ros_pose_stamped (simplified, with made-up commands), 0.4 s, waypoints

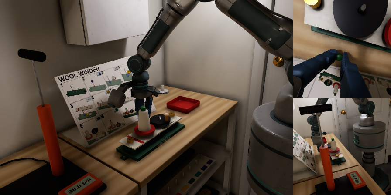R 568 223 38, -1 4 -100, -5 100 4, 16. Base. Camera -129 870 517, 66 -65 -37, -71 -70 -6
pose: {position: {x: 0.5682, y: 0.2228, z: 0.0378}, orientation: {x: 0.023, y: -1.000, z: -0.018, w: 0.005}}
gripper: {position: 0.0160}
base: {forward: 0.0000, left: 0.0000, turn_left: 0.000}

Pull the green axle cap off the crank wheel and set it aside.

pose: {position: {x: 0.5689, y: 0.2226, z: 0.0121}, orientation: {x: 0.023, y: -1.000, z: -0.019, w: 0.001}}
gripper: {position: 0.0072}
base: {forward: 0.0002, left: 0.0000, turn_left: 0.000}
